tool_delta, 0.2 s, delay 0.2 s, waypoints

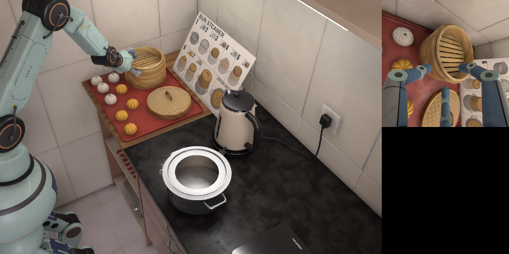R -252 1022 1414, 27 67 69, 93 -37 0, 61, tips 0 -39 146, 33 19 147, -33 19 147. Base. Camera 1159, 0 70 71, 100 0 0

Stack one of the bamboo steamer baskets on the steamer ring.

R480493522500500500501t500500500i500500500m500500500 B500500500
